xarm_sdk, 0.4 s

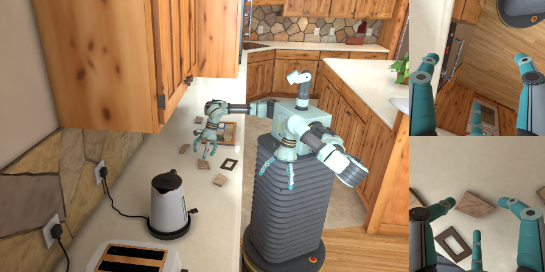R 540 -120 71, 29 5 -96, -34 -93 -15, 88, tips 0 -52 146, 45 26 147, -45 26 146. L 363 321 147, 17 5 -98, -89 -42 -18, 142, tips 0 82 147, 71 -41 147, -71 -41 147. Base. Camera 1100 1232 891, -34 -83 -44, -92 38 1
right.set_servo_cartesian([540.1, -120.5, 70.6, -170.9, -14.3, -22.1])
right.set_gripper_position(526)
right.move_thumb(0.0, -52.2, 146.5)
right.move_index(45.0, 26.1, 146.8)
right.move_middle(-44.7, 26.1, 146.4)
left.set_servo_cartesian([363.3, 321.2, 147.0, -169.7, -1.6, -64.8])
left.set_gripper_position(850)
left.move_thumb(0.0, 82.0, 146.6)
left.move_index(71.1, -41.0, 146.6)
left.move_middle(-71.1, -41.0, 146.5)
base.move(0.0, 0.0, 0.0)

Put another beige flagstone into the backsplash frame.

right.set_servo_cartesian([549.7, -103.6, 60.2, -170.6, -14.2, -21.8])
right.set_gripper_position(530)
right.move_thumb(0.0, -52.3, 146.5)
right.move_index(45.0, 26.2, 146.8)
right.move_middle(-45.8, 25.9, 146.4)
left.set_servo_cartesian([362.7, 321.0, 147.3, -169.7, -1.6, -64.8])
left.move_index(71.1, -41.0, 146.5)
